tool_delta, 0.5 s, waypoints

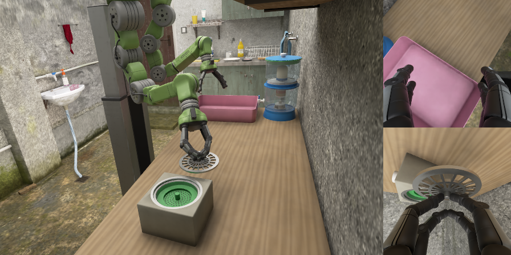R -4 375 679, 11 71 -70, 99 0 16, 7, tips 19 -11 146, 18 12 146, -18 6 146, -18 -4 146. L 91 340 1372, 13 91 -40, -97 2 -26, 126, tips 18 74 147, 18 -74 147, -18 -74 147, -18 74 147. Base. Camera 529, -3 38 92, 100 7 0

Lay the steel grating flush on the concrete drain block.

R436429560501499500493t500518491i500475487m500476486r500524485 L500500500500500500500 B500500500
